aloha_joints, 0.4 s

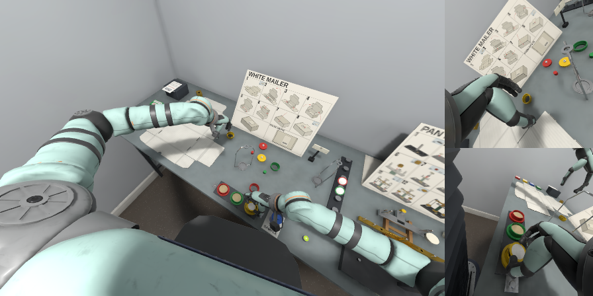R joints 28 43 -67 116 54 -49 40, 269 -29 31, -28 22 -94, 62 78 0, 18, tips 14 18 91, 14 59 92, 5 38 53. L joints 54 55 -60 106 65 -64 57, 506 156 157, 0 0 -100, -89 45 0, 53, tips 13 -6 104, 17 -72 105, 3 -72 105. Torso joints 317. Base. Head 17 52. Camera 93 22 656, 55 18 -82, 29 -96 -2
[0.935, 0.965, -1.055, 1.841, 1.136, -1.118, 0.991, 0.66, 0.013, -0.006, 0.104, 0.017, -0.072, 0.105, 0.003, -0.072, 0.105, 0.483, 0.751, -1.173, 2.024, 0.948, -0.859, 0.692, 0.23, 0.014, 0.018, 0.091, 0.014, 0.059, 0.092, 0.005, 0.038, 0.053, 0.317, 0.000, 0.000, 0.000, 0.299, 0.901]

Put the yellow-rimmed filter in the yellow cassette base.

[0.935, 0.965, -1.055, 1.841, 1.136, -1.118, 0.991, 0.66, 0.013, -0.006, 0.104, 0.017, -0.072, 0.105, 0.003, -0.073, 0.105, 0.487, 0.752, -1.176, 2.006, 0.955, -0.841, 0.673, 0.04, 0.014, 0.019, 0.090, 0.015, 0.055, 0.090, 0.005, 0.037, 0.054, 0.317, 0.000, 0.000, 0.000, 0.299, 0.900]
